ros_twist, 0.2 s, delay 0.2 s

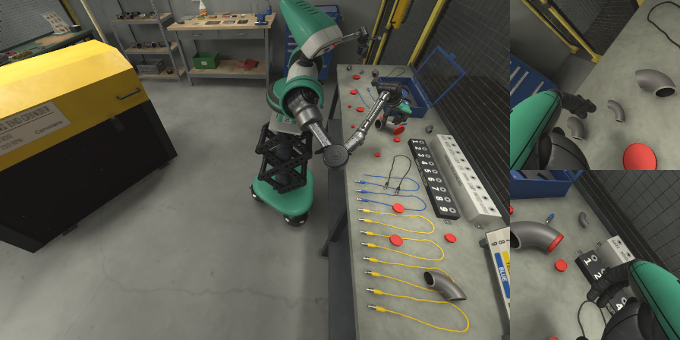R 459 -166 1045, 0 1 -100, 90 43 1, 42, tips 15 18 124, 23 75 125, 6 75 125, -10 40 66, -22 39 59. L 455 706 995, 0 0 -100, -42 -91 0, 96, tips 16 12 123, 24 -105 124, 6 -106 125, -10 -40 66, -21 -39 60. Base. Camera 49 -1055 1647, -19 63 -75, 98 21 -7

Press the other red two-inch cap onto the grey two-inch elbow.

right_twist: {linear: {x: 0.000, y: 0.000, z: 0.000}, angular: {x: 0.00, y: 0.00, z: 0.00}}
right_gripper: {position: 0.042}
right_thumb: {thumb_x: 0.000, thumb_y: 0.000, thumb_z: 0.000}
right_index: {index_x: 0.000, index_y: 0.000, index_z: 0.000}
right_middle: {middle_x: 0.000, middle_y: 0.000, middle_z: 0.000}
right_ring: {ring_x: 0.000, ring_y: 0.000, ring_z: 0.000}
right_little: {little_x: 0.000, little_y: 0.000, little_z: 0.000}
left_twist: {linear: {x: 0.009, y: -0.003, z: -0.153}, angular: {x: 0.00, y: 0.00, z: 0.00}}
left_gripper: {position: 0.073}
left_thumb: {thumb_x: 0.000, thumb_y: -0.009, thumb_z: 0.001}
left_index: {index_x: 0.000, index_y: 0.016, index_z: 0.000}
left_middle: {middle_x: 0.000, middle_y: 0.033, middle_z: 0.000}
left_ring: {ring_x: 0.000, ring_y: 0.000, ring_z: 0.000}
left_little: {little_x: 0.000, little_y: 0.000, little_z: 0.000}
cmd_vel: {linear: {x: 0.000, y: 0.000}, angular: {z: 0.00}}
